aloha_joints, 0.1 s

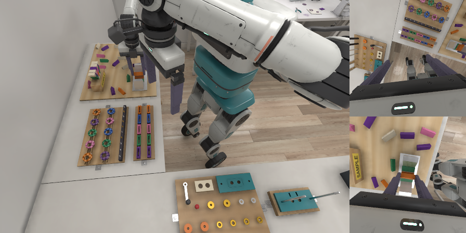R joints 97 65 -104 125 -92 82 -6, 367 -272 924, 0 0 -100, -90 43 0, 49. L joints 127 30 -99 94 -58 98 -117, 423 123 1168, 0 0 -100, 0 -100 0, 128. Torso joints 385. Base. Camera 569 419 1532, -30 -47 -83, -86 52 2
[2.212, 0.525, -1.724, 1.633, -1.010, 1.713, -2.037, 1.00, 1.701, 1.142, -1.816, 2.173, -1.600, 1.437, -0.100, 0.39, 0.385, 0.000, 0.000, 0.000]

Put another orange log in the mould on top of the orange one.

[2.212, 0.525, -1.724, 1.632, -1.010, 1.713, -2.037, 1.00, 1.675, 1.135, -1.826, 2.165, -1.626, 1.415, -0.098, 0.36, 0.385, 0.000, 0.000, 0.000]
